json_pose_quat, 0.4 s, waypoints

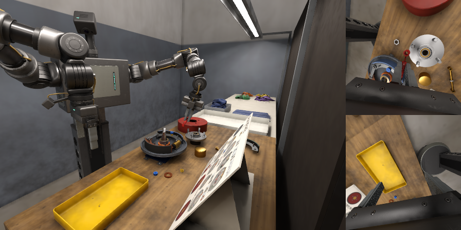R 477 -206 190, 0 0 -100, -100 0 0, 110. L 484 316 154, -24 -13 -96, 86 44 -28, 10. Base. Camera 1037 -368 425, -67 69 -27, 71 70 2
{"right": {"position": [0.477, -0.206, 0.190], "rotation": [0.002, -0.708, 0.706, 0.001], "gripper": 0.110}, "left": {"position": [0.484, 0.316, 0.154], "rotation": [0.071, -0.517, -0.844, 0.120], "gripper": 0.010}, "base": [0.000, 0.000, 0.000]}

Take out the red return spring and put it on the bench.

{"left": {"position": [0.536, 0.458, 0.119], "rotation": [0.048, -0.424, -0.899, 0.101], "gripper": 0.000}}
